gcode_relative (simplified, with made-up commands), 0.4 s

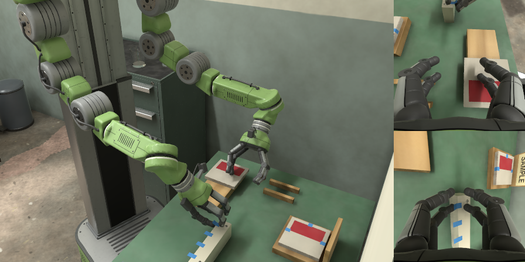R 656 -19 863, 34 45 -82, 81 30 50, 16, tips 18 -15 147, 18 17 146, -18 16 147, -18 -16 147. L 565 167 862, 24 -66 -71, -94 -35 1, 76, tips 18 46 147, 18 -46 147, -18 -47 147, -18 46 146. Base. Camera 1236 -529 1633, -67 51 -53, 62 79 -2

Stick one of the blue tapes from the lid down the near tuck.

T1 G91 G1 X-5.1 Y-2.5 Z2.2 A0.0 B0.0 C0.0 S1.7
T1 M100 (thumb) 0.0 7.1 0.0
T1 M100 (index) 0.0 -5.6 0.1
T1 M100 (middle) 0.0 -6.2 0.1
T1 M100 (ring) 0.0 7.3 0.2
T2 G91 G1 X0.0 Y0.0 Z0.0 A0.0 B0.0 C0.0 S76.3
